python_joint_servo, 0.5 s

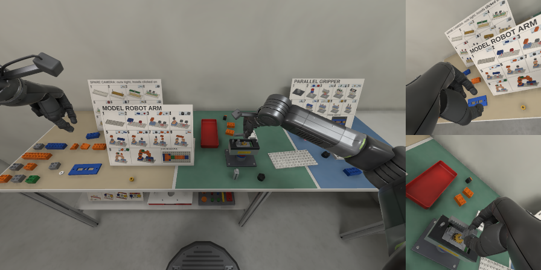R joints 70 46 -70 108 48 -79 57, 518 -187 1032, 0 0 -100, 100 2 0, 2, tips 15 35 124, 16 59 125, 7 45 63, -10 43 56, -22 42 51. L joints 80 76 -44 127 74 -105 60, 371 358 1214, 0 0 -100, -94 -34 0, 9, tips 15 -30 124, 15 -64 125, 6 -44 74, -10 -40 66, -21 -39 59. Torso joints 374. Base. Head 0 45. Camera 74 1 1469, 71 0 -71, 0 -100 0
right.servo_j([1.229, 0.810, -1.215, 1.883, 0.836, -1.380, 0.998])
right.gripper.move(0.002)
right.move_thumb(0.015, 0.035, 0.124)
right.move_index(0.016, 0.059, 0.125)
right.move_middle(0.007, 0.045, 0.063)
right.move_ring(-0.010, 0.043, 0.056)
right.move_little(-0.022, 0.042, 0.051)
left.servo_j([1.388, 1.332, -0.761, 2.209, 1.299, -1.832, 1.050])
left.gripper.move(0.009)
left.move_thumb(0.015, -0.030, 0.124)
left.move_index(0.015, -0.064, 0.125)
left.move_middle(0.006, -0.044, 0.074)
left.move_ring(-0.010, -0.040, 0.066)
left.move_little(-0.021, -0.039, 0.059)
torso.move(0.374)
base.move(0.000, 0.000, 0.000)
head.move(0.001, 0.784)

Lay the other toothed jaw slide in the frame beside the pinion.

right.servo_j([1.162, 0.878, -1.212, 1.840, 0.808, -1.272, 0.952])
right.gripper.move(0.000)
right.move_thumb(0.018, 0.051, 0.119)
right.move_index(0.019, 0.044, 0.119)
right.move_little(-0.021, 0.041, 0.051)
left.move_little(-0.021, -0.039, 0.060)
head.move(0.000, 0.784)
